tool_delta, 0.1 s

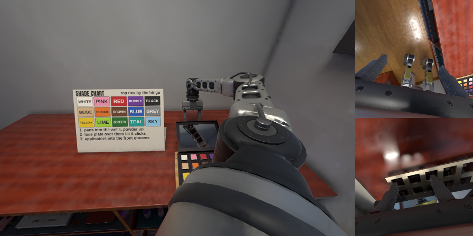R 85 408 568, 1 97 -23, 100 0 4, 68. L -421 97 -15, 0 100 0, 50 0 87, 110. Base. Head -60 34. Camera 468, 0 57 82, 100 0 0

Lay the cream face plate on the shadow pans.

R497499521500496500500 L500500500 B500500500 E501500
